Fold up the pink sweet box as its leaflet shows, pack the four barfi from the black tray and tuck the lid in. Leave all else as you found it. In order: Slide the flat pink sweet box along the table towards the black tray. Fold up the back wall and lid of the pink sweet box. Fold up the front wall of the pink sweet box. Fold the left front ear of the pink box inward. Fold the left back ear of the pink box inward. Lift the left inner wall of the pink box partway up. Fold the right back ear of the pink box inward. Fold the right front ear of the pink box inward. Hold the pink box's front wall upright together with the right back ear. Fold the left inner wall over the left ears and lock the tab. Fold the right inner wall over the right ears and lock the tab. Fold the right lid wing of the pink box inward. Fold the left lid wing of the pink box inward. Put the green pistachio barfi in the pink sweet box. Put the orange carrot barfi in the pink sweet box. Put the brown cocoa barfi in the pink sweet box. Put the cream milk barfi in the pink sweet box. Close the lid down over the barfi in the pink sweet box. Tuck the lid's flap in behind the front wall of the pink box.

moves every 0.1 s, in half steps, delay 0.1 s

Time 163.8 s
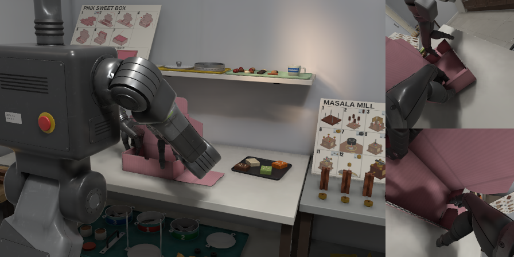C515 R482619578521593469556515582096t515488623i524604625m500605625r487605621l472603603e504589512 L441621608504600499411504546000t516461624i516440623m506454561r490457556l478459551e352562588

Ri496507497m504506499r500505499
Ri495507497m505505499r500503499 Lt500488496
R502500502500500500500i495506497 L502500502500500500500
Ri494506497m506502500
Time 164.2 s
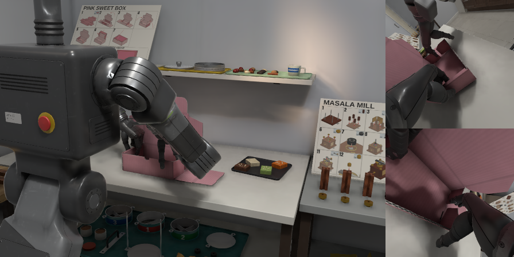C515 R482618578521593469556515582096t515487622i523606624m500609624r487608621l472606601e504589512 L441621608504600500411504546000t516460624i516439623m506454561r490457556l478459551e352562588

Rm506500500 Lt500489496
Rm507498500 Lt500488496i501505499
Ri494504497m508497500
Ri493503497m508496501 L498506496
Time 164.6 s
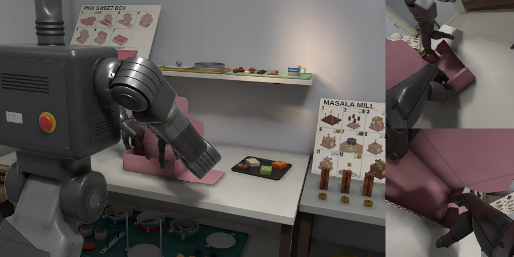C515 R482619579520593469556515582096t515486622i523608623m501612623r487608620l472606601e504589512 L442621609505600500412504546000t517459624i516439624m506454562r490457556l478459551e352562588

R500502498i493503497m508496501 L496518494498500502500i500505498
R500502496i492503497m509495502 L494526494498500504500
R500502496i492503496 L492526494t500487496
Ri492504496m510495502 L492526494t500487495
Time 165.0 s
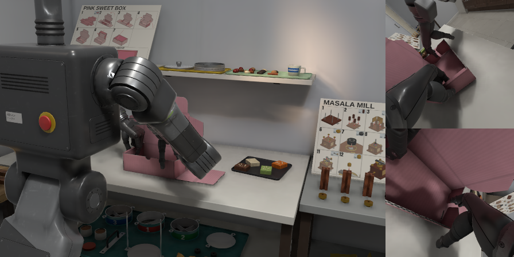C515 R482619578520593469556515582096t515486622i523608623m501611623r487608620l472606601e504589512 L442621609505600499411504546000t517460624i516440623m506454561r490457556l478459551e352562588

Ri491506495m510494501 Li501504499
Ri491506495m510494501
Rm510493501
Ri490504498m511493501
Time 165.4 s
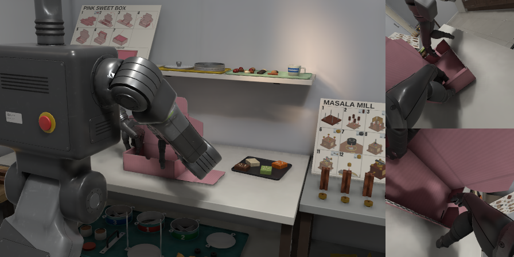C515 R482619578520593470556515582096t515486622i523610621m502610624r487608620l472606601e504589511 L442621609504600500411504546000t516460624i516439623m506454561r490457556l478459551e353562588

Ri489503499 Lt500488496i500503499m500501501
Ri489502499m511493502 L493524488500498506500t500495499i500502500m500500501
Ri488501499m511493502 L491524481501494512500t500501500i500499500
Rm512492502 L489520475501492514500
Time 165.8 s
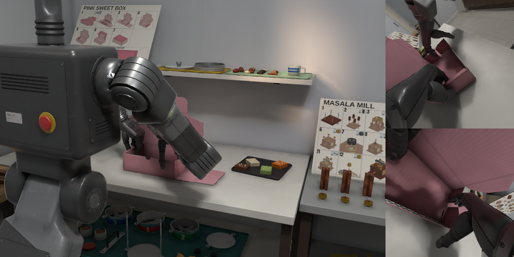C515 R482619578520593470556515582096t515486622i523609622m502609624r487608620l472606601e504589511 L442621608503600500411502545000t516461625i516439624m506453561r490457556l478459551e352562588

Ri487502498 L489514473501492512500t501501499i500498500
L489506477502492508500t501500499i500497500
Ri486503498 L493498482502494504500t501503500i500495501r500501501l500500501
Rm512494500 L495488488500496502500t500515499i499487501m500502508r500502503
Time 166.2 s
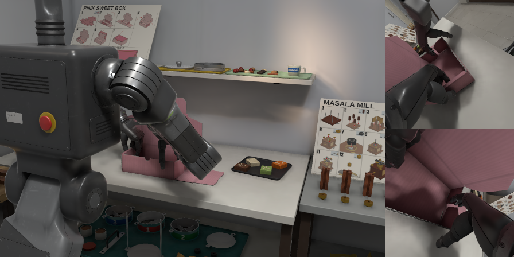C515 R482619578520593470556515582096t515486622i523607623m503608625r487608620l472606601e504589511 L440622605496600502408496540004t516465624i516437623m506454560r490457556l478459551e351561589

Rm513494500 L498476492500498500500t500518499i499488501m500502509r500501503l501502505
Ri485503497 L498450498496498492500t499512500i499493501m500502509r500502506l501501503
L498426498493498482500t499503501i499499501m500500506r500501505l501502504e470480500
Ri484504496 L517430489495500482500t500499500i500502500m500500504r500500504l501502503e486480503
